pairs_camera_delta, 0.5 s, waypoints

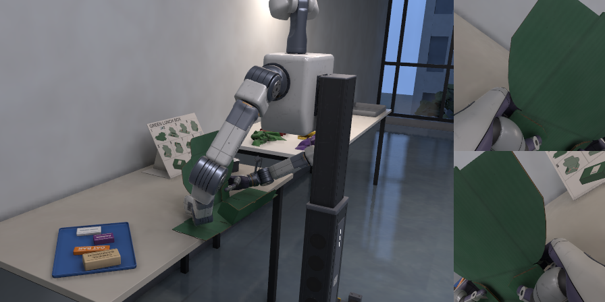R -17 167 1965, -55 40 -74, -83 -17 52, 11, tips 16 28 124, 22 55 126, 4 54 124, -13 51 122, -28 52 109. L -105 199 1840, 41 -3 91, 91 13 -40, 5, tips 16 -27 123, 22 -47 125, 4 -46 125, -11 -46 118, -28 -89 109. Base. Camera 1509, 3 -96 -26

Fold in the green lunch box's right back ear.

R: position x=+25 y=-7 z=+31 grip=+47 thumb thumb_x=-1 thumb_y=-24 thumb_z=-1 index index_x=+0 index_y=+23 index_z=+0 middle middle_x=+0 middle_y=+24 middle_z=+1 ring ring_x=+1 ring_y=+27 ring_z=-1 little little_x=+1 little_y=+28 little_z=-1 | L: position x=+1 y=+5 z=+1 rotation rx=-0.5 ry=-0.1 rz=+0.3 grip=-5 thumb thumb_x=-5 thumb_y=-31 thumb_z=-12 index index_x=-4 index_y=+19 index_z=-10 middle middle_x=+1 middle_y=+11 middle_z=-7 ring ring_x=+0 ring_y=+2 ring_z=-1 little little_x=+0 little_y=+0 little_z=+0 | base forward=+0 left=+0 turn_left=+0.0
